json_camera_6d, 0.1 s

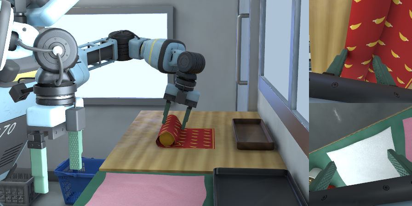R -160 118 786, 1 98 18, 29 -17 94, 110. L 65 66 1547, -26 94 21, 96 28 -6, 55. Base. Camera 391, -1 -98 -18
{"right": {"position": [-0.160, 0.118, 0.786], "rotation": [-0.957, -0.040, 0.287, 0.290, -0.174, 0.941], "gripper": 0.110}, "left": {"position": [0.065, 0.066, 1.547], "rotation": [0.117, -0.184, 0.976, 0.959, 0.277, -0.063], "gripper": 0.055}, "base": [0.000, 0.000, 0.000]}

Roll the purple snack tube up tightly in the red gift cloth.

{"right": {"position": [-0.160, 0.118, 0.786], "rotation": [-0.957, -0.040, 0.287, 0.290, -0.174, 0.941], "gripper": 0.110}, "left": {"position": [0.076, 0.062, 1.545], "rotation": [0.116, -0.184, 0.976, 0.987, 0.130, -0.093], "gripper": 0.054}, "base": [0.000, 0.000, 0.000]}
